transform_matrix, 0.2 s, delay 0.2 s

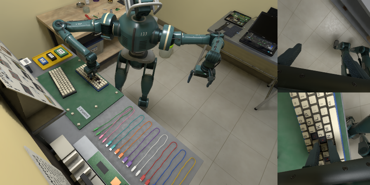R 289 -280 855, -9 -16 -98, -87 49 0, 22. L 322 472 1069, 0 0 -100, 0 -100 0, 110. Base. Camera 1074 210 1825, -60 -8 -80, -24 97 8
right matrix: -0.479 -0.873 -0.087 0.289 -0.859 0.487 -0.157 -0.280 0.180 0.000 -0.984 0.855; gripper: 0.022
left matrix: 1.000 0.000 0.000 0.322 0.000 -1.000 0.000 0.472 0.000 0.000 -1.000 1.069; gripper: 0.110
base: 0.000 0.000 0.000

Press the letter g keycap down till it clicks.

right matrix: -0.480 -0.873 -0.087 0.290 -0.859 0.488 -0.157 -0.280 0.179 0.000 -0.984 0.860; gripper: 0.000
